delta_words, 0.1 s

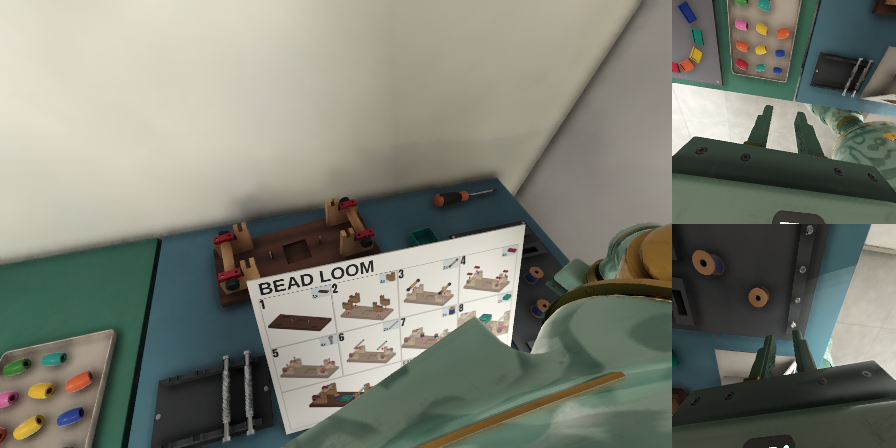R 402 523 206, 0 100 0, 55 0 -83, 24. L -422 299 25, 3 100 -6, 98 -2 18, 32. Base. Head -31 50. Camera 609, 0 77 64, 100 0 0

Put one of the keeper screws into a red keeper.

R right 3 down 28 near 16 tipaway 0 L away 1 B500500500 E500500
